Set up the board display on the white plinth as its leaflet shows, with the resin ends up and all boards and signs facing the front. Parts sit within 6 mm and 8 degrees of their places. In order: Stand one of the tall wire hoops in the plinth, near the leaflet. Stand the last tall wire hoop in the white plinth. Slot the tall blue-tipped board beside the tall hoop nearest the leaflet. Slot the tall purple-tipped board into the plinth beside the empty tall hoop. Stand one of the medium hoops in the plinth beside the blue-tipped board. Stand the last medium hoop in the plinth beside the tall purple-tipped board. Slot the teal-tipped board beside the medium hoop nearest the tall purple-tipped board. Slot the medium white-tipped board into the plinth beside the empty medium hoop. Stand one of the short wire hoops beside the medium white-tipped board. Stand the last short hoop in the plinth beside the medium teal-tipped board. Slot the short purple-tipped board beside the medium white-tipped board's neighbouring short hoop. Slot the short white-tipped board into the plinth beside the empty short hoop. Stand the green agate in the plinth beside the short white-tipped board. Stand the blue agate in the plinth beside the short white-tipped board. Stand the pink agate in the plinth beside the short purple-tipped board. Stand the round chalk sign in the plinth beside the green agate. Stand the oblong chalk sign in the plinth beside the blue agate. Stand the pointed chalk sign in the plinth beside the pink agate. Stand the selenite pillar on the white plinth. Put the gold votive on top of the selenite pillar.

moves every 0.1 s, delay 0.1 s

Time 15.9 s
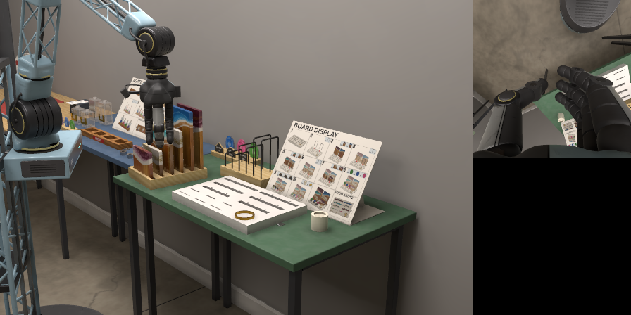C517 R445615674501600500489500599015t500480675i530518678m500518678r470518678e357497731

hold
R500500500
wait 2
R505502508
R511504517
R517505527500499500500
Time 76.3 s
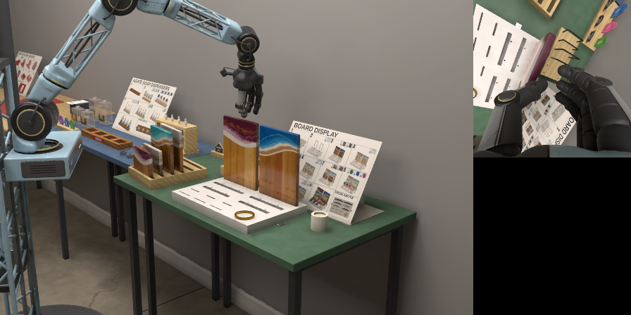C517 R511624811501596529540473588016t500479676i530519678m500519678r470518678e407519760

R508511509504483499500
R508512511505482498500
R509514511505482498500
R509515510505482498500
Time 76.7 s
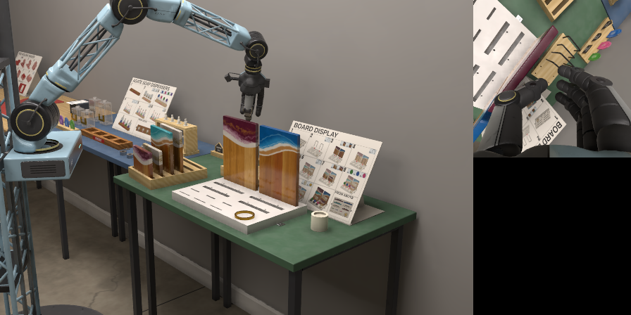C517 R515628816494594534516468593016t500479676i530519678m500519678r470518678e415525758

R509515511505481499500
R509515511505481498500
R508517511505482498500
R507517511504482498500
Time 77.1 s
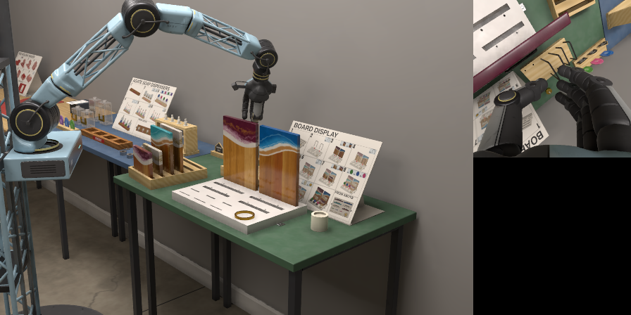C517 R518634820487592537490461592016t500479676i530519678m500519678r470518678e425535756

R508518512504481498500
R508519513505481499500
R507521513505482499500
R507522512504482498500
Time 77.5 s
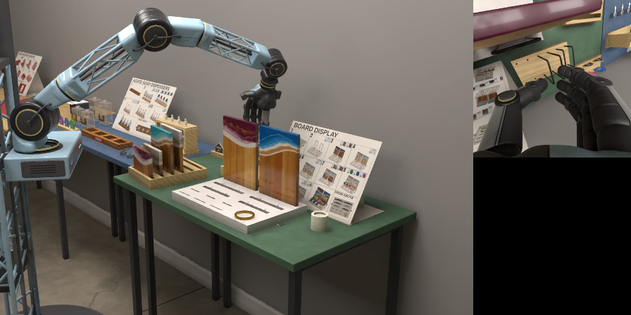C517 R521642825478590538464457583016t500479676i530519678m500519678r470518678e434547757

R505523513504484498500
R503523512503487499500
R501522511502491499500
R499519510
